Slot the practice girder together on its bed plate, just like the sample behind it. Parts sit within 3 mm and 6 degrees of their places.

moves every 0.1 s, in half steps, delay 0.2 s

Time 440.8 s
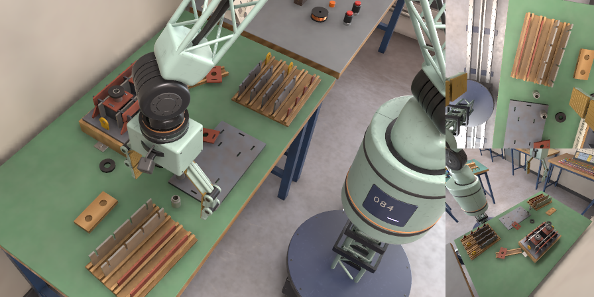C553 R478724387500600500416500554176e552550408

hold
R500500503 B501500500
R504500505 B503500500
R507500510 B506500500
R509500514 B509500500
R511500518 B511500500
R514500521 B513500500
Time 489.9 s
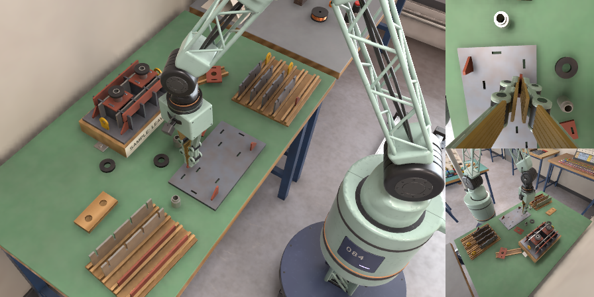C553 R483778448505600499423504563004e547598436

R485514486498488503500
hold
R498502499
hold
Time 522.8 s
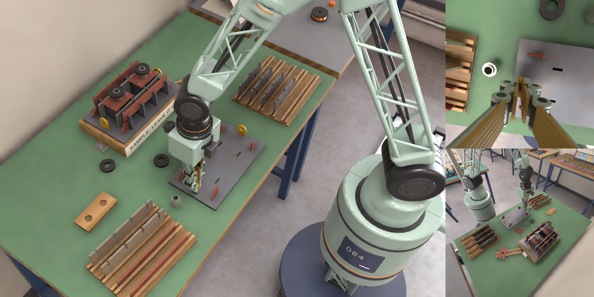C553 R488781431498600496555504583004e551595428

R500512500
R500512500
R500508500
R502504501
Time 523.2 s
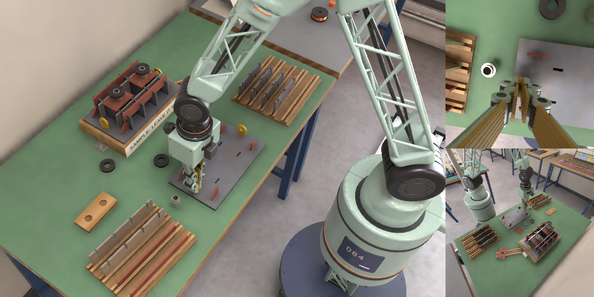C553 R488783431498600496555504583004e549596428

hold
R503500502
R502502504
R502504501502500497500
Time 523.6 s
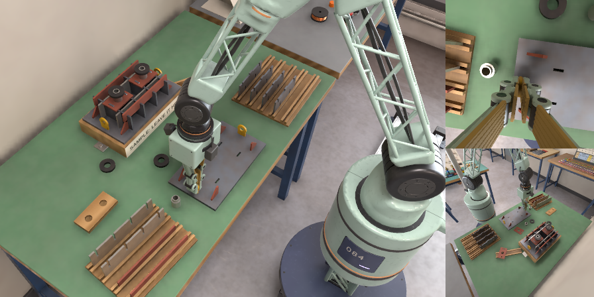C553 R488784431497600496555505583005e549596428

R498506499505500496500
R500510497508500496500
R500510497
R500506500501500498500
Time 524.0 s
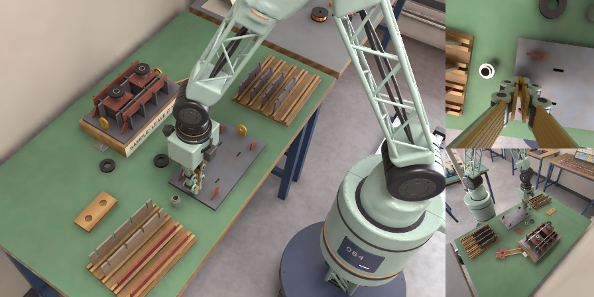C553 R488785431500600500555500583005e547598427

R500502500
hold
hold
R500502500502500501513
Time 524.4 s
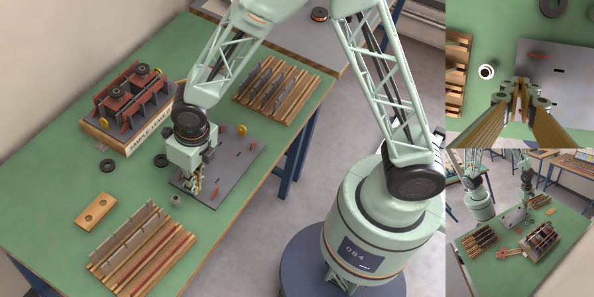C553 R488785431500600500555500583005e546598427

hold
hold
hold
hold
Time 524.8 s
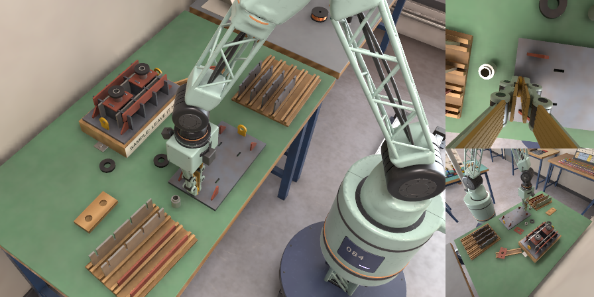C553 R488786431500600500555500583019e546598426

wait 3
R500490500
R500476500
R500452500
R498432499498498499500
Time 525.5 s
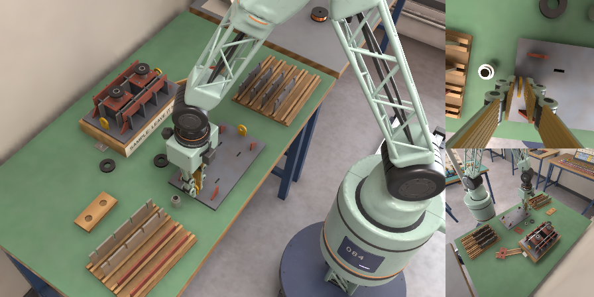C553 R488784431500600500555500583019e548597426

R492420491498490499500
R478422483500480500500
R458444466501462498500
R441468451500446497500
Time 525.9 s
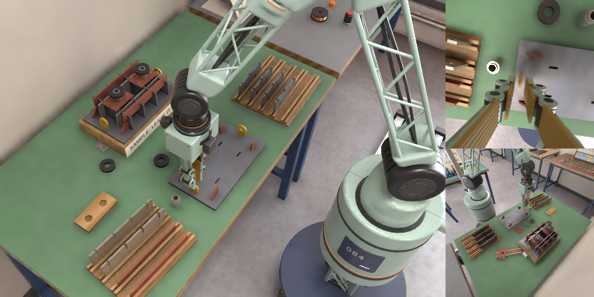C553 R486768429499600500549500587019e560591424

R427490441500436497500
R422496437500430500500
R419500435499426502500
R419504435497426500500
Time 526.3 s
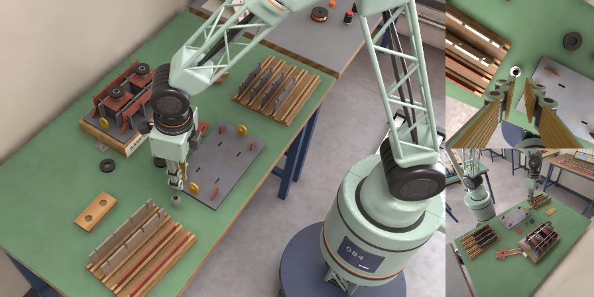C553 R474763420501600501514499599019e554594419

R419502435497428500500
R421504436498430503500
R427504441498434503500
R435506447498440503500
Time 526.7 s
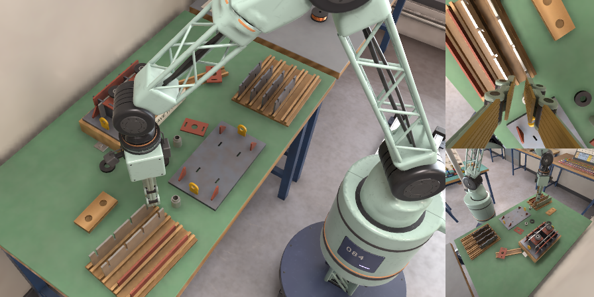C553 R457763406502600501462500592019e542600412

R447516458496452502500
R461522469496464505500
R474522481498478503500
R485514486498486503500
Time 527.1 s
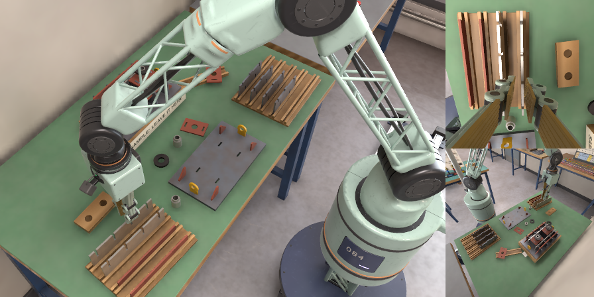C553 R445765396502600501429500570019e534606407

R492508494
hold
hold
hold
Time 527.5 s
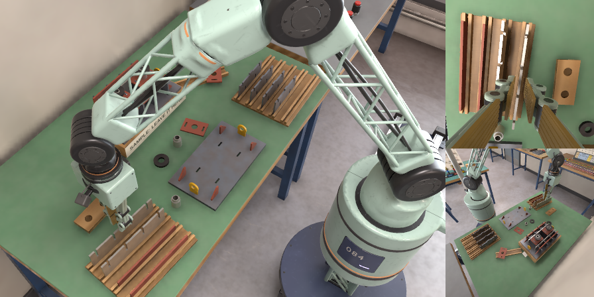C553 R442768394501600500422500563019e532608406

R500506500
R500516500
R500530500
R500538500
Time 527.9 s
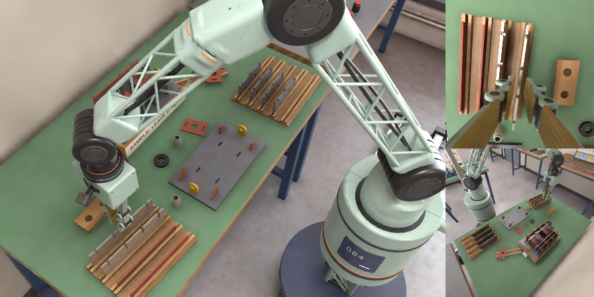C553 R442768394500600500423500563019e531608406

R500538500
R500532500
R500522500
R500514500
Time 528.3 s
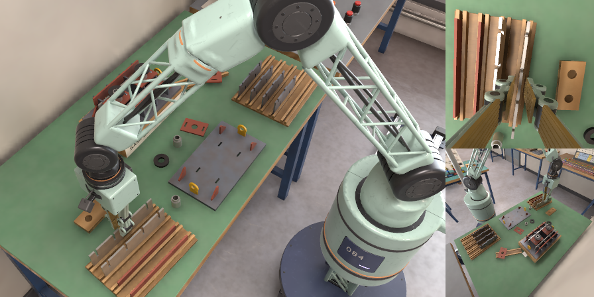C553 R442776394500600500423500563019e527611406

hold
hold
hold
hold
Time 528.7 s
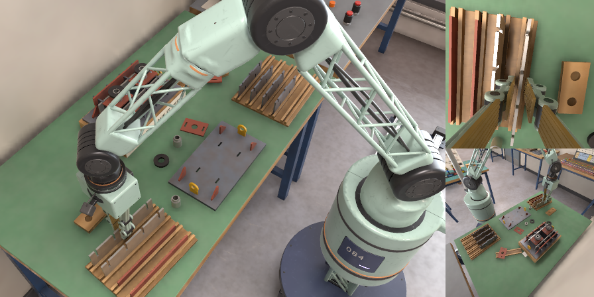C553 R442778394500600500423500563019e526612406

hold
hold
R500500500500500500481
hold
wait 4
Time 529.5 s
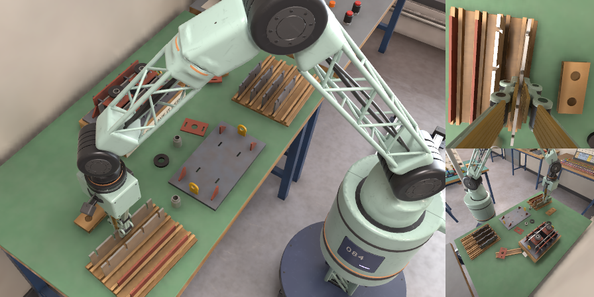C553 R442778394500600500423500563004e526612406

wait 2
R500490500
R502474501
R504448505
R509430512
